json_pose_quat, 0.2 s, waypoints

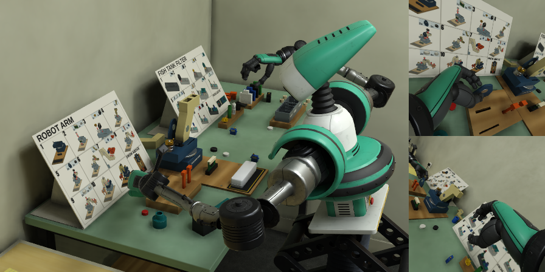R 451 -413 235, 44 37 -82, 62 53 57, 45, tips 15 17 124, 24 77 125, 6 77 125, -10 40 66, -22 39 60. L 547 195 81, -1 -83 -56, -100 1 0, 16, tips 15 -31 124, 24 -62 125, 6 -63 125, -10 -40 66, -21 -39 60. Base. Camera -185 1503 910, 36 -84 -41, -92 -40 2
{"right": {"position": [0.451, -0.413, 0.235], "rotation": [0.128, 0.398, 0.867, 0.273], "gripper": 0.045, "thumb": [0.015, 0.017, 0.124], "index": [0.024, 0.077, 0.125], "middle": [0.006, 0.077, 0.125], "ring": [-0.010, 0.040, 0.066], "little": [-0.022, 0.039, 0.060]}, "left": {"position": [0.547, 0.195, 0.081], "rotation": [0.333, 0.622, -0.627, 0.331], "gripper": 0.016, "thumb": [0.015, -0.031, 0.124], "index": [0.024, -0.062, 0.125], "middle": [0.006, -0.063, 0.125], "ring": [-0.010, -0.040, 0.066], "little": [-0.021, -0.039, 0.060]}, "base": [0.000, 0.000, 0.000]}

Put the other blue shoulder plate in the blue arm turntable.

{"right": {"position": [0.452, -0.413, 0.235], "index": [0.024, 0.077, 0.126], "ring": [-0.010, 0.040, 0.067], "little": [-0.021, 0.039, 0.060]}, "left": {"gripper": 0.012, "thumb": [0.015, -0.034, 0.124], "index": [0.024, -0.058, 0.125], "middle": [0.006, -0.059, 0.125], "ring": [-0.010, -0.041, 0.065], "little": [-0.021, -0.040, 0.059]}}
